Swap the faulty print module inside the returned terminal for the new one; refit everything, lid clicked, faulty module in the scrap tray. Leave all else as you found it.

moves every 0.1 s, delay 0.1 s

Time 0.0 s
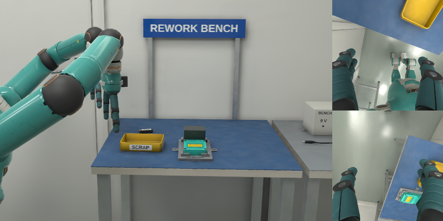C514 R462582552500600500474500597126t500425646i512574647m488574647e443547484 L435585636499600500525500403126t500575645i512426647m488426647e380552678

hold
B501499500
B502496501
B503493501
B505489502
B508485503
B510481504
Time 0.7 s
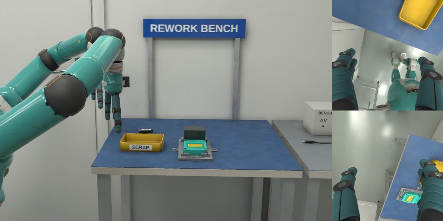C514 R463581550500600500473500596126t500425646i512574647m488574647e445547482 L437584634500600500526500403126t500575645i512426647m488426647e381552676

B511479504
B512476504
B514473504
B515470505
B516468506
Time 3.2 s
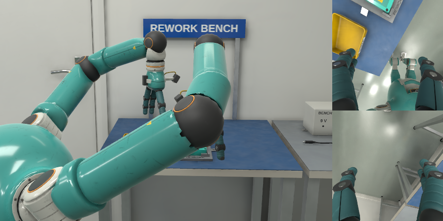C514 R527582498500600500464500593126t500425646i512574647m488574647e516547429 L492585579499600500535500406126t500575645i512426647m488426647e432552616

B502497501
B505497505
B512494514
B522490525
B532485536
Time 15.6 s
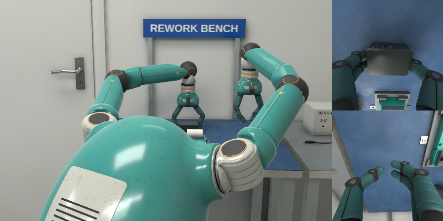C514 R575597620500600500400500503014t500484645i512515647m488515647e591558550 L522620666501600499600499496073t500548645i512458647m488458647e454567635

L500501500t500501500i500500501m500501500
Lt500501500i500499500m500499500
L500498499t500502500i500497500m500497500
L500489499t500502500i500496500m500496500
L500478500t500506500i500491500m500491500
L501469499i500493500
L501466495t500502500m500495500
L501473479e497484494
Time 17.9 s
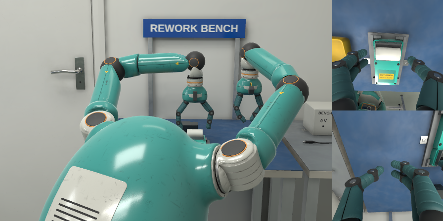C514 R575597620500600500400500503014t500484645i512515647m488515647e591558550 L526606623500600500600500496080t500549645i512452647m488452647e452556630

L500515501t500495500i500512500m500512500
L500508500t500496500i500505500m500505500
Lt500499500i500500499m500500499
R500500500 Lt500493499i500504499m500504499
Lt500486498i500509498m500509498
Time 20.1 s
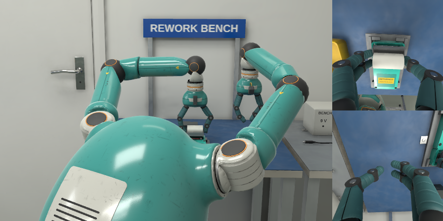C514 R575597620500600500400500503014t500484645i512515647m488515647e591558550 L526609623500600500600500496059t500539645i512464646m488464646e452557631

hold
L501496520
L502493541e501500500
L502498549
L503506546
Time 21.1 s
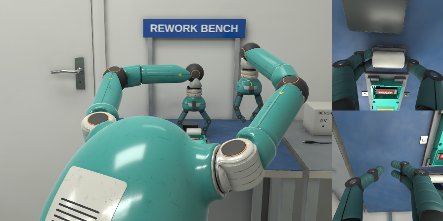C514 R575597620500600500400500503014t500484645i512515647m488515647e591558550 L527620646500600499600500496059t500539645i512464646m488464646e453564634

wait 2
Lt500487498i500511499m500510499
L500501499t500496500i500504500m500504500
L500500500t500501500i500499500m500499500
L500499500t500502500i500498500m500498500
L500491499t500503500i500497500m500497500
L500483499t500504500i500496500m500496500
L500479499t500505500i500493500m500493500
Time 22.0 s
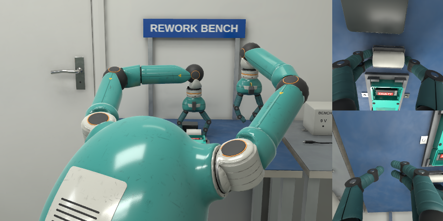C514 R575597620500600500400500503014t500484645i512515647m488515647e591558550 L527619646500600500600500496064t500542645i512462646m488462646e453564634

L500481500t500503500
L500488500i500496500m500496500
hold
hold
hold
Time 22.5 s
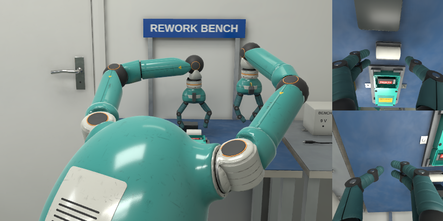C514 R575597620500600500400500503014t500484645i512515647m488515647e591558550 L527611646500600500600500496074t500546645i512455646m488455646e453561633

L500498496500508500500t500491500i500509500m500509500
L500495491500516500500t500487500i500512500m500512500e500495498
L500496491500519500500t500488500i500512500m500512500
L500498493500519500500t500488500i500512500m500512500
L499499494500518500500t500488500i500512500m500512500
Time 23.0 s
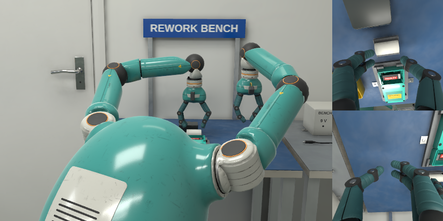C514 R575597619500600500400500503014t500484645i512515647m488515647e591558550 L527610643500600500596500473051t500534645i512466647m488466646e453560632

L499499493500518500500t500488500i500512500m500512500
L500499492500518500500t500488500i500512500m500512500
L500500492500518500500t500497500i500502500m500502500
L500500491500519500500t500488496i500510497m500509497
L500499491500519500500t500498500i500502500m500502500
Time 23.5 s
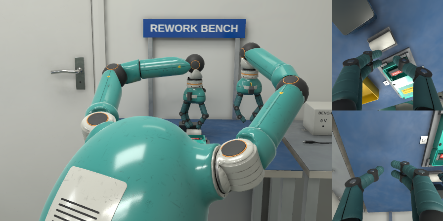C514 R575597620500600500400500503014t500484645i512515647m488515647e591558550 L527609639500600500581500441023t500520645i512480647m488480646e453561633

L499500490500518500500t500489497i500509498m500509498
L499500490500518500500t500502502i500500501m500500501e499497499
L500500490500518500500t500496499i500504499m500503499
L500499490500518500500t500488495i500510497m500509497
L500500490500519500500t500503501i500499501m500499501
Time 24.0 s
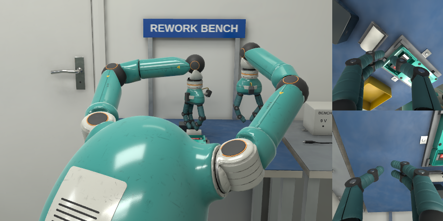C514 R575597620500600500400500503014t500484645i512515647m488515647e591558550 L527609633500600500555500417009t500513644i512486645m488486645e452561633

L500500490500519500500
L499500490500518500500
L499500490500518500500
L500500490500518500500
L500500490500518500500
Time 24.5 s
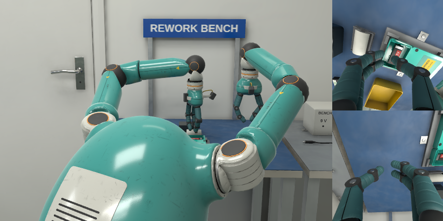C514 R575597620500600500400500503014t500484645i512515647m488515647e591558550 L527609628500600500523500403014t500516645i512485646m488485646e452562633

L500500490500518500500
L499500491500517501500e501498499
L500499494500511501500
L500499498
hold
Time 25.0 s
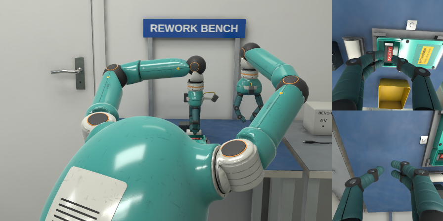C514 R575597620500600500400500503014t500484645i512515647m488515647e591558550 L527609623500600500495500400014t500516645i512485646m488485646e453562633

hold
L499509500
L499517500
L499515501
L500509500
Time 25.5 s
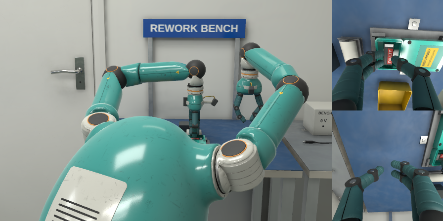C514 R575597620500600500400500503014t500484645i512515647m488515647e591558550 L526613623499600500496500400014t500516645i512485646m488485646e453564634

L500505500
L500502500
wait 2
Lt500496500i500504500m500504500
hold
Li500505500
Lt500495500i500499500m500499500
Lt500495500
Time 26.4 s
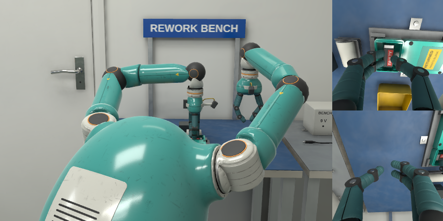C514 R575597620500600500400500503014t500484645i512515647m488515647e591558550 L526615623500600500496500400011t500515646i512487647m488487647e453565634

Lt500495500
Lt500495500
Lt500495500
Lt500498499i500503499m500502499
Lt500495497i500506498m500505498
Lt500491495i500509497m500508497
Lt500490495
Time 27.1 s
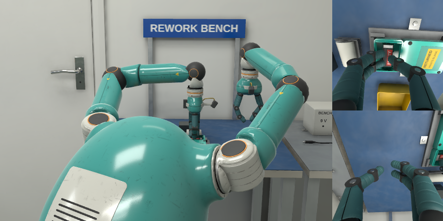C514 R575597619500600500400500503014t500484645i512515647m488515647e591558550 L526614623500600500496500400005t500510645i512487646m488487646e453564634

L500502501
L500501501
hold
L500500501
L500499501
L500498501
L500490501
L500477500
L500476500
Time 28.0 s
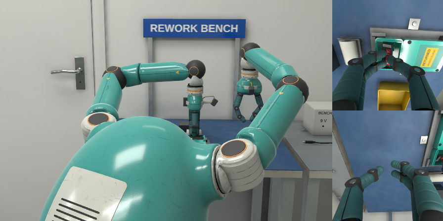C514 R575597620500600500400500503014t500484645i512515647m488515647e591558550 L526611623499600500496500400000t500503643i512491645m488492644e453564634

L500488500t500496499i500503499m500503500
L500498500t500504504i500499502m500498503
Lt500503503i500501502m500500502
Lm500502502
L500504500t500512501i500493501m500494501
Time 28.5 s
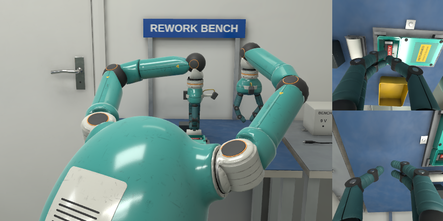C514 R575597620500600500400500503014t500484645i512515647m488515647e591558550 L526606623500600500496500400000t500504645i512492646m488491646e453562633

L500511500i500492500m500493500
L500515501
L500516501e496504502
L500514500e497502501
L500510500
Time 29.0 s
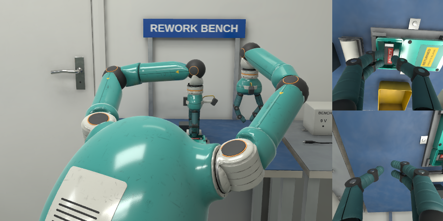C514 R575597620500600500400500503014t500484645i512515647m488515647e591558550 L526613624500600500496500400014t500516646i512485647m488485647e453564634

L500506500
L500503500
hold
Lt500501500
hold
Lt500495500i500504500m500504500
Lt500496500
Lt500496500i500499500m500499500
Lt500494500i500499500
hold
Lt500494500
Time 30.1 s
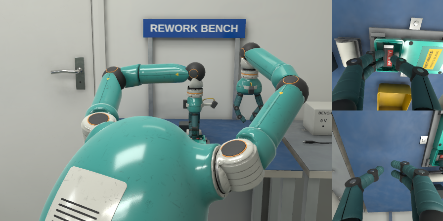C514 R575597619500600500400500503014t500484645i512515647m488515647e591558550 L526615623500600500496500400012t500514646i512485647m488485647e453564634

Lt500493499
Lt500495498i500502499m500502500
Lt500491496i500506498m500505499
Lt500491496i500507498m500506498
L500503502t500492496
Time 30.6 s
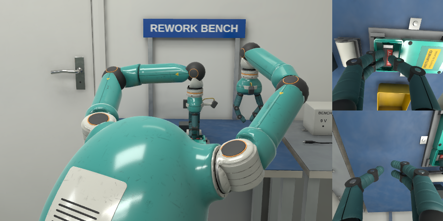C514 R575597619500600500400500503014t500484645i512515647m488515647e591558550 L526614623500600500496500400006t500509646i512487646m488486646e453564634

L500502502t500491496i500506498m500505498
Lt500490496m500505498
Lt500489495i500507498m500506498
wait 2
L500501501
hold
L500500501
L500499501
L500498501
L500497501
L500491501
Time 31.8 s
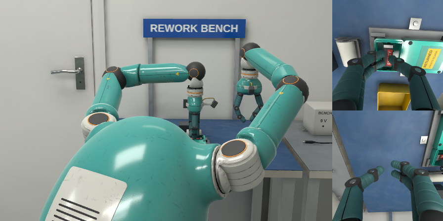C514 R575597620500600500400500503014t500484645i512515647m488515647e591558550 L526614623500600500496500400005t500510646i512488646m488488646e453564634

L500485501
L500483500
L501484500
L500490500
hold
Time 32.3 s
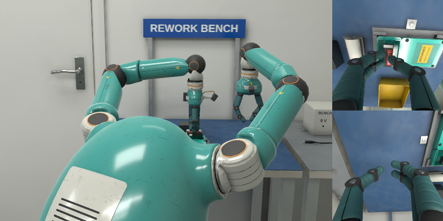C514 R575597620500600500400500503014t500484645i512515647m488515647e591558550 L526607624500600500496500400005t500509645i512487647m488487646e453562633

hold
hold
L484499498500495500500
L468498496500489500500
L458498495500486499500
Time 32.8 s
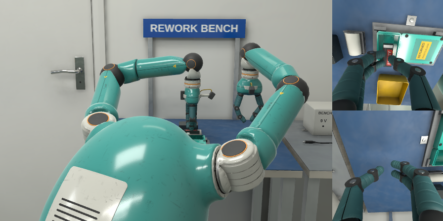C514 R575597620500600500400500503014t500484645i512515647m488515647e591558550 L521606623500600500501500400005t500509645i512487647m488487646e451561633

L455499494500485500500e455499495
L454500494500485500500e454500492
L454500494499485500500e455503490
L454500494499485501500
L455501494500485501500
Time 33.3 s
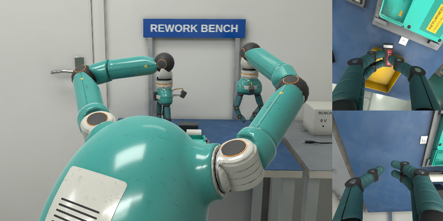C514 R575597620500600500400500503014t500484645i512515647m488515647e591558550 L497606619501600500530500404005t500509645i512487647m488487646e426562629

L459504495500485501500
L466506496499486500500
L480504497499492500500
hold
L500500500500500501500
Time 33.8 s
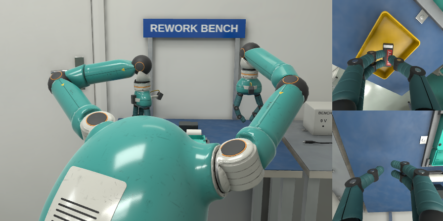C514 R575597620500600500400500503014t500484645i512515647m488515647e591558550 L479608616501600500549500413005t500509645i512487647m488487646e407567621

hold
L500502500
L500513499
L500524498
L500523499
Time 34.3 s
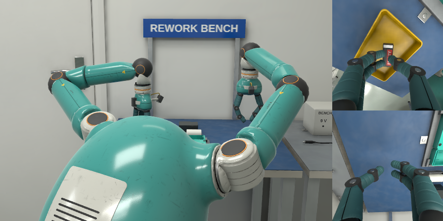C514 R575597620500600500400500503014t500484645i512515647m488515647e591558550 L480611616500600500549500413005t500509645i512487647m488487646e407567621

L500516500
L500508500
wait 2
Lt500491496i500506498m500505498
L500500500t500498498i500502499m500501499
Lt500506500i500497500m500497501
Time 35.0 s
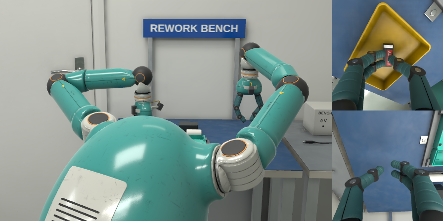C514 R575597620500600500400500503014t500484645i512515647m488515647e591558550 L479617616500600500549500413005t500509645i512487646m488487646e405569621

L500497500t500509500i500495500m500495500
L500489499t500510501m500495501
L500480502t500505500
L501479515500503500500t500502500
L501483529500507500500
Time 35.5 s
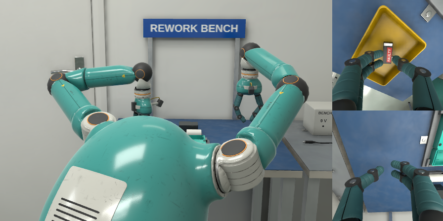C514 R575597620500600500400500503014t500484645i512515647m488515647e591558550 L479612616500600500549500413019t500519646i512483646m488483647e406568621

L500491540500509500500
L500497546500509500500
L501500549501508500500e508499504
L501501549501508500500
L501500549501509500500
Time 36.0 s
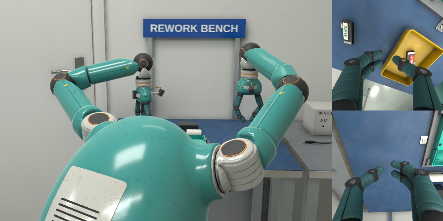C514 R575597620500600500400500503014t500484645i512515647m488515647e591558550 L479608638500600499536499407019t500519645i512482647m488482647e408568623

L500502548501509501500
L500510543501509500500
L501517536501509500500
L500513522501506500500
hold
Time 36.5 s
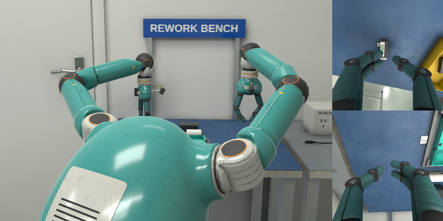C514 R575597620500600500400500503014t500484645i512515647m488515647e591558550 L479612662500600499520499402019t500519645i512482647m488482647e415570627

hold
hold
L500508499m500501500
L500516498500499500500t500496499i500503499m500504499
L500515498t500498500i500502500m500502500
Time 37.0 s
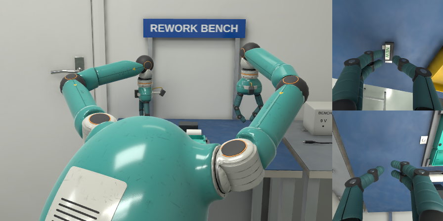C514 R575597620500600500400500503014t500484645i512515647m488515647e591558550 L479614664500600500518500402019t500519645i512482647m488482647e415570627

L500510499t500494498i500504499m500504499
Lt500500501i500501500m500500501
hold
Li500500501m500499500
hold
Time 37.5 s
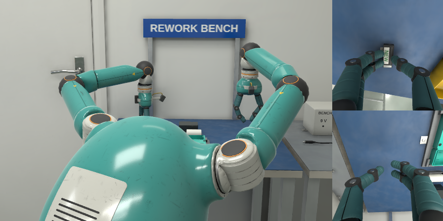C514 R575597620500600500400500503014t500484645i512515647m488515647e591558550 L479619663500600500519500402014t500516646i512485647m488484647e414571627

Li500503500m500505499
Li500505500m500505500
Li500501500
Lt500497499i500502499m500501499
Lt500494498i500504498m500503498
hold
L500500500t500494498i500504499
Lt500496499i500504499m500503499
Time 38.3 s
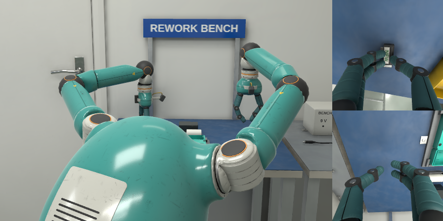C514 R575597620500600500400500503014t500484645i512515647m488515647e591558550 L479618663500600500519500402006t500512644i512488646m488488646e414571627

Lt500496499m500503499
Lt500495498i500504499
Lt500494498m500504499
Lt500494497i500505498m500505498
Lt500493497i500506498
L500500500m500506498
L500499500
L500498500
hold
L500496500
L500489500
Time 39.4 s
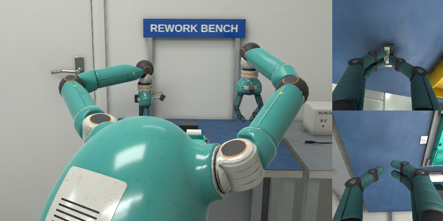C514 R575597620500600500400500503014t500484645i512515647m488515647e591558550 L479618663500600500519500402005t500511644i512489646m488489646e414571627

L501483500
L500488500
L500495500
hold
hold
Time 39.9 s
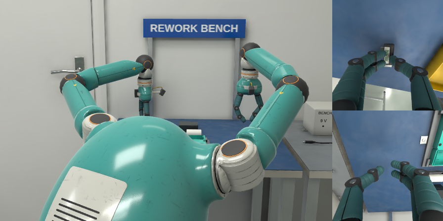C514 R575597620500600500400500503014t500484645i512515647m488515647e591558550 L479613663500600500518500402005t500511644i512489646m488489646e415570627

L501494499500492501500e501496499
L502488499500484501500e505493500
L503487498499482501500
L504490496499482502500
L506492495499482502500
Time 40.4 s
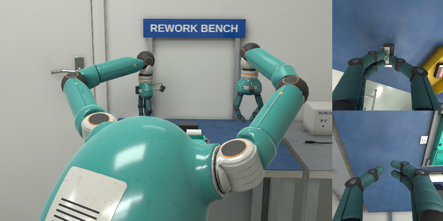C514 R575597620500600500400500503014t500484645i512515647m488515647e591558550 L480609663499600499537499407005t500511644i512489646m488489646e417568628

L507493494499482501500
L508495493499482501500
L509497492499482501500
L510498491499481501500
L511499490499481502500
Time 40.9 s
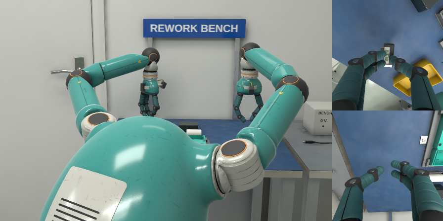C514 R575597620500600500400500503014t500484645i512515647m488515647e591558550 L484605659497600497566499425005t500511644i512489646m488489646e421567629

L512500490499482502500
L512500490499482501500e507496501
L512500489499482501500e506494500
L511500489499482501500
L511500490499482501500
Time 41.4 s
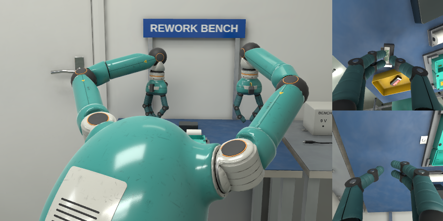C514 R575597620500600500400500503014t500484645i512515647m488515647e591558550 L490605654496600494588501453005t500511644i512489646m488489646e425565630

L512500490499482501500
L513500489499482501500
L512500489499482501500
L511500490499481501500
L511500490499481502500
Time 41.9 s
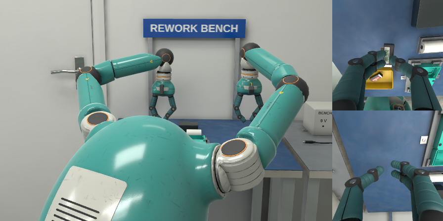C514 R575597620500600500400500503014t500484645i512515647m488515647e591558550 L497605648496599491599502486005t500511644i512489646m488489646e430564631

L512500490499482502500
L512500490499482501500
L511499490499482501500e506495499
L511499489499482501500e507492498
L512500489499482501500e507495499
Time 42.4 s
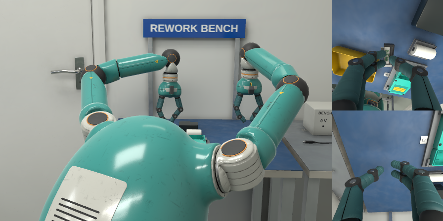C514 R575597620500600500400500503014t500484645i512515647m488515647e591558550 L503605642497599488598505521005t500511644i512489646m488489646e434562631

L512500490499482501500
L511500490499481501500
L512500489499481501500
L512500489499482501500
L512500490499482502500
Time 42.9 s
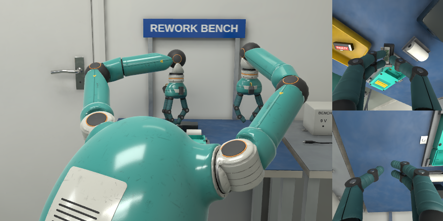C514 R575597620500600500400500503014t500484645i512515647m488515647e591558550 L510605636500599486584508554005t500511644i512489646m488489646e438560631

L512500490499482502500
L511499489499482501500
L511499489499482501500
L512500490499482501500
L511501490499482501500e506492497
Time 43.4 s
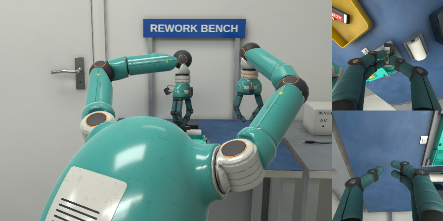C514 R575597620500600500400500503014t500484645i512515647m488515647e591558550 L517605631502599484560511579005t500511644i512489646m488489646e442558631

L511500490499482501500e506492497
L510499490499481501500e506497499
L509501491499481501500e506504502
L509502492499482501500e505504502
L509503492499483501500
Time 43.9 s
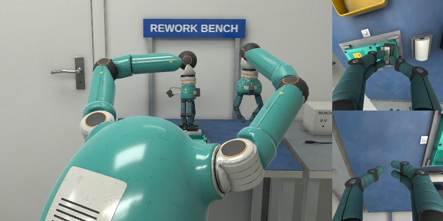C514 R575597620500600500400500503014t500484645i512515647m488515647e591558550 L523605625505599484528514595005t500511644i512489646m488489646e445557631

L507508493500485501500
L504513496500488501500
L502510499
L500503500499498500500
L500500500
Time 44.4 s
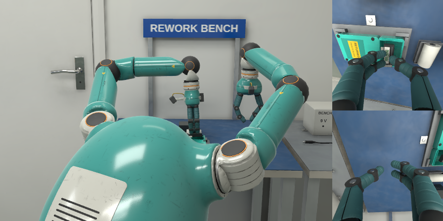C514 R575597620500600500400500503014t500484645i512515647m488515647e591558550 L526610623507599485505515599005t500511644i512489646m488489646e447557631

L500500500500500500500
L500501500
L501504501
L502507502
L501507502
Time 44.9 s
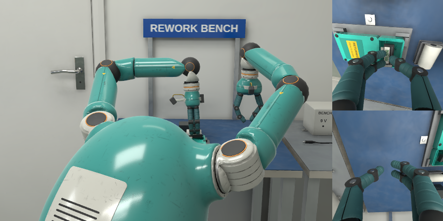C514 R575597620500600500400500503014t500484645i512515647m488515647e591558550 L526611623507599485504515599005t500511644i512489646m488489646e447558631

L500506501
L499504500500500501500
L498502500500500503500
L499501499501500505500
L501501499501501507500
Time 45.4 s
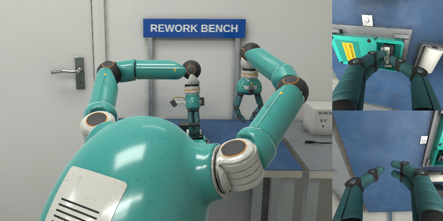C514 R575597620500600500400500503014t500484645i512515647m488515647e591558550 L526613623504599485504515599005t500511644i512489646m488489646e448559632

L502501501
L502501502501500502500
L501501501504500500500
L500500498508500499500
L500501497510500499500
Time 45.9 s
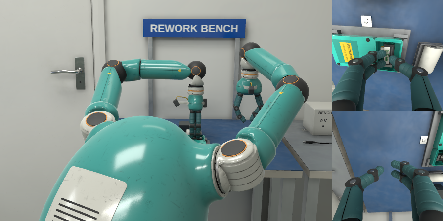C514 R575597620500600500400500503014t500484645i512515647m488515647e591558550 L527614623498599489504511599005t500511644i512489646m488489646e453558631

L500502497510500499500
L500501498506500500500e501502501
L500500499
hold
hold
